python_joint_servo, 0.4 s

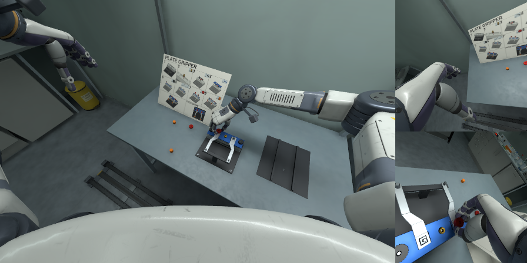R joints 84 40 -104 91 119 -51 -66, 506 -99 94, 0 -1 -100, -21 98 -1, 17, tips 13 28 124, 23 60 125, 6 60 125, -9 40 58, -21 40 53. L joints 64 59 -18 119 71 -113 37, 472 336 413, 0 0 -100, -100 0 0, 96, tips 15 12 123, 21 -106 124, 4 -106 125, -13 -107 122, -28 -104 102. Torso joints 776. Camera 122 1 627, 58 1 -82, 1 -100 0
right.servo_j([1.462, 0.690, -1.822, 1.587, 2.086, -0.898, -1.158])
right.gripper.move(0.017)
right.move_thumb(0.013, 0.028, 0.124)
right.move_index(0.023, 0.060, 0.125)
right.move_middle(0.006, 0.060, 0.125)
right.move_ring(-0.009, 0.040, 0.058)
right.move_little(-0.021, 0.040, 0.053)
left.servo_j([1.110, 1.038, -0.313, 2.072, 1.231, -1.964, 0.641])
left.gripper.move(0.096)
left.move_thumb(0.015, 0.012, 0.123)
left.move_index(0.021, -0.106, 0.124)
left.move_middle(0.004, -0.106, 0.125)
left.move_ring(-0.013, -0.107, 0.122)
left.move_little(-0.028, -0.104, 0.102)
torso.move(0.776)

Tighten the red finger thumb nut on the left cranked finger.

right.servo_j([1.654, 0.742, -2.110, 1.827, 1.674, -0.452, -0.268])
right.gripper.move(0.002)
right.move_thumb(0.018, 0.043, 0.120)
right.move_index(0.022, 0.053, 0.123)
right.move_middle(0.006, 0.054, 0.123)
right.move_ring(-0.010, 0.041, 0.057)
right.move_little(-0.021, 0.041, 0.052)
left.servo_j([1.109, 1.038, -0.314, 2.073, 1.231, -1.964, 0.641])
